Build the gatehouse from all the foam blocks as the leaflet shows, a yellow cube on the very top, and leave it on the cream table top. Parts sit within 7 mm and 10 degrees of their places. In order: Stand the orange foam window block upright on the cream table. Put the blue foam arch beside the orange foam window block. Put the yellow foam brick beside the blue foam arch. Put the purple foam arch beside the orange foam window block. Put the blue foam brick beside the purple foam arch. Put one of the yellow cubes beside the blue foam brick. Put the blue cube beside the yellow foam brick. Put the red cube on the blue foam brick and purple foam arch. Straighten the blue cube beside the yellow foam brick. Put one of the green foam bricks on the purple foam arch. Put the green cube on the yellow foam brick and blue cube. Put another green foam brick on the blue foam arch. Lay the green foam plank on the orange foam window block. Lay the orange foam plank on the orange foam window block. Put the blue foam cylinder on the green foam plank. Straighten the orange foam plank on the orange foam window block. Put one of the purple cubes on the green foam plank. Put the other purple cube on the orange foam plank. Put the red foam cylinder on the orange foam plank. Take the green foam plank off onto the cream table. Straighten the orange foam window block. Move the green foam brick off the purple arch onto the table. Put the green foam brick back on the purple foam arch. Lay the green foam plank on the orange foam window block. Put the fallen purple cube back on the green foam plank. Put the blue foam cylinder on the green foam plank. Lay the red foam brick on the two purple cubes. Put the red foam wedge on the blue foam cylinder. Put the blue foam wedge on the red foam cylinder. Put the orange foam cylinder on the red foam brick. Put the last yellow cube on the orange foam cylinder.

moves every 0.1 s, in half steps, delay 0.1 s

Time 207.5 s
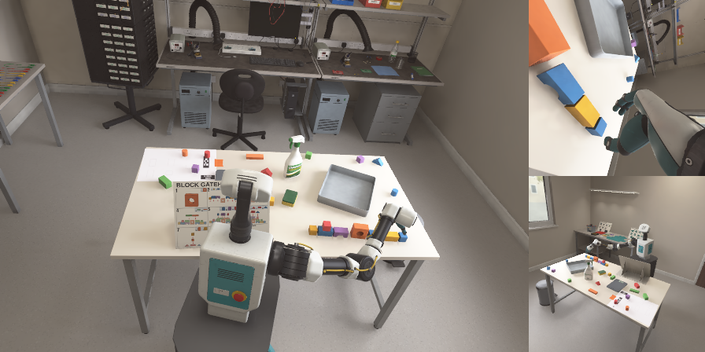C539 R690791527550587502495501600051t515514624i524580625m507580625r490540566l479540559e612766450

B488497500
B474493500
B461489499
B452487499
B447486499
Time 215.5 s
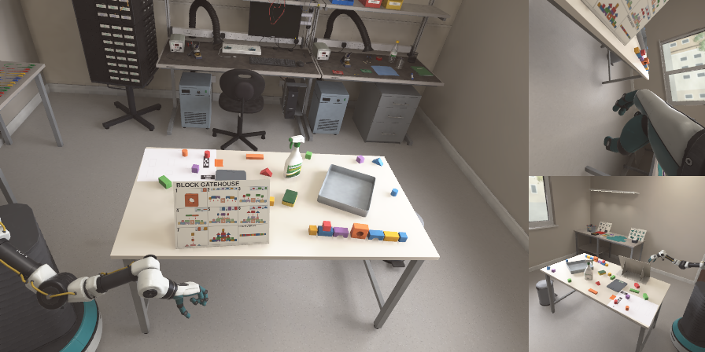C539 R463792415537587467566501575051t515514624i524580625m507580625r490540566l479540559e353766414

B503507497
B505512494
B506517492
B507521491
B509525489
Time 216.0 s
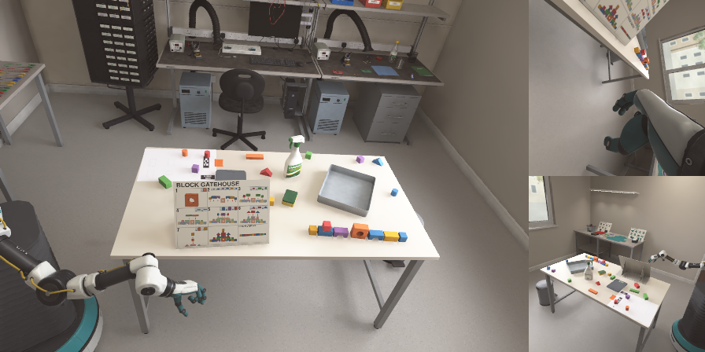C539 R460791418537587466567500574051t515514624i524580625m507580625r490540566l479540559e350766418

B511529487
B512533486
B514537484
B515540482
B517544480
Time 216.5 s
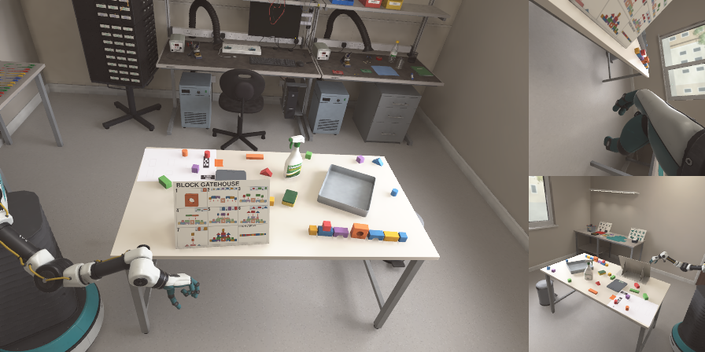C539 R452791425535587464571500570051t515514624i524580625m507580625r490540566l479540559e343766431

B518547479
B519551478
B520554477
B522557475
B523559474
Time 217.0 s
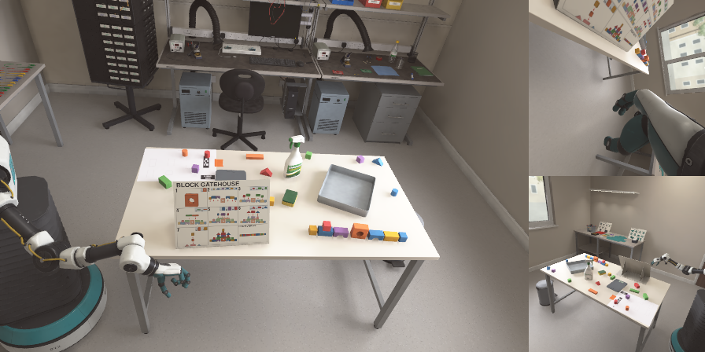C539 R441791436532587461577500564051t515514624i524580625m507580625r490540566l479540559e332766452

B523561473
B524564472
B526567470
B526568470
B527569469
